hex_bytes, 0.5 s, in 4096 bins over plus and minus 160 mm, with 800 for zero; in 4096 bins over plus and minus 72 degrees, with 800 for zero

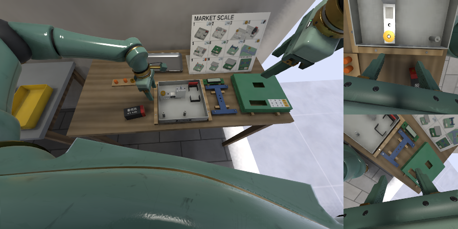R 276 216 265, 4 94 33, 51 -31 81, 62. L -96 460 355, 14 99 -1, -12 1 -99, 68. Base. Camera 566, 0 90 45, 100 0 0

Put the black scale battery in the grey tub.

80A81E7EE7FA80A80070540EB2374086D8D368C62D800800800
